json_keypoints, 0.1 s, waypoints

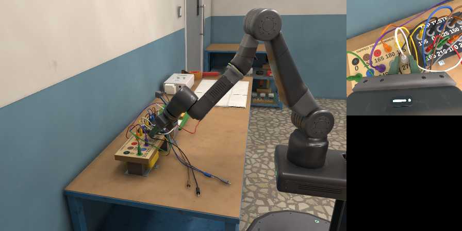R 666 127 117, 62 -19 -76, -30 -95 0, 26. Base. Camera 294 1139 628, 25 -89 -38, -96 -26 -3
{"arm": {"points": [591.5, 150.2, 208.1, 673.1, 148.9, 117.1, 659.2, 105.0, 117.0]}, "base": [0.0, 0.0, 0.000]}

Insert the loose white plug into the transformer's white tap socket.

{"arm": {"points": [592.1, 149.9, 208.5, 673.1, 148.8, 116.9, 659.2, 104.8, 116.8]}, "base": [0.0, -0.8, 0.001]}
